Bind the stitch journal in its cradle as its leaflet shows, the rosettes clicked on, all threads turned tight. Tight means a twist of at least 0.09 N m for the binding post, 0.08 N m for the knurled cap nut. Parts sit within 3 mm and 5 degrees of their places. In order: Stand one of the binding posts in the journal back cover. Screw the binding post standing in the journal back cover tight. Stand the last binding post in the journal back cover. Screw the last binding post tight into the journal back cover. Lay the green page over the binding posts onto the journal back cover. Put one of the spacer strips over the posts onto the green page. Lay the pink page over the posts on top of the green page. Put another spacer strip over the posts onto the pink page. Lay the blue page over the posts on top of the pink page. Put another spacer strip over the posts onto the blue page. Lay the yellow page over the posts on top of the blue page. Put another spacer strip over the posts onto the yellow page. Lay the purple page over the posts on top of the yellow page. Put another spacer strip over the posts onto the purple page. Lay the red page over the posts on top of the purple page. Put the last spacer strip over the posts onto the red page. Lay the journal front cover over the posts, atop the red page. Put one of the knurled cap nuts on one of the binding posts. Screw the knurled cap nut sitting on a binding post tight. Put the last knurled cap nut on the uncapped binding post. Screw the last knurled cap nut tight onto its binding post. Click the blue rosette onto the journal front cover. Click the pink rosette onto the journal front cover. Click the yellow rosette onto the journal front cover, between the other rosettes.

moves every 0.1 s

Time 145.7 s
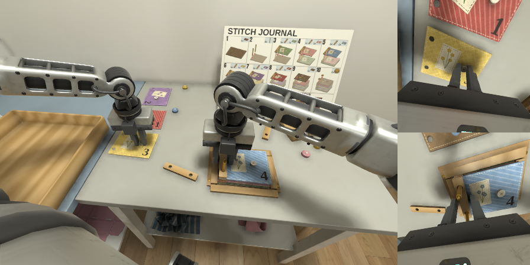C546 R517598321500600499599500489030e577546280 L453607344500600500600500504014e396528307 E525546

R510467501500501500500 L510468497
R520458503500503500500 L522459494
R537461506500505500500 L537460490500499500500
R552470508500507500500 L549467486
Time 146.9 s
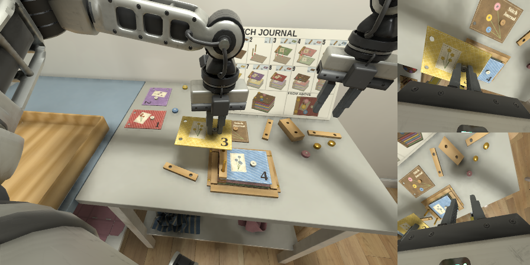C546 R575562331500600500592500461030e603523266 L514578327500600500600500506014e443510329 E525546

R525490504500504500500e503492495 L560507483
R515494502500502500500e502497497 L557507484
R507497501 L549506487
L539506490501499499500
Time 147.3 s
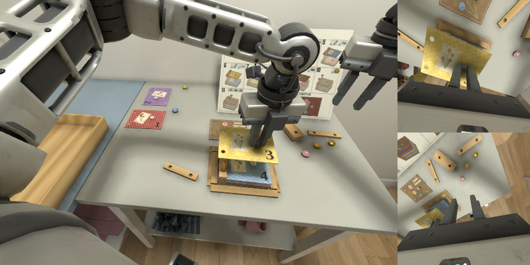C546 R583559332500600500591500458030e604520265 L538580320499600500600501506014e468512328 E525546

L526504494
L516502496
L507501498
L502500500
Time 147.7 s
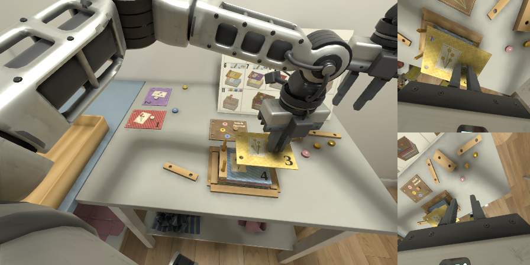C546 R583559332500600500591500458030e604521265 L546582318500600500600500507014e476513326 E525546

hold
hold
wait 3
L490501501
L481502502500501501500
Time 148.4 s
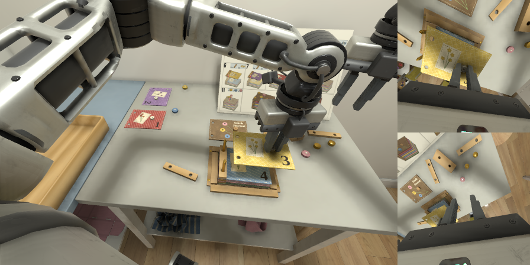C546 R583559332500600500591500458030e604521265 L543582319500600501600500507014e474513327 E525546

L479502502
L483503501
L490505501
L496507501
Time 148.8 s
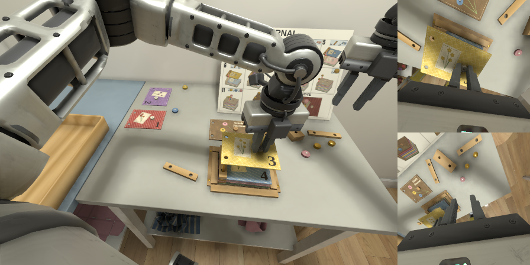C546 R583559332500600500591500458030e604521265 L537584319500600500600500506014e468513329 E525546

L499508500
L500509500
L500509500
L500507500
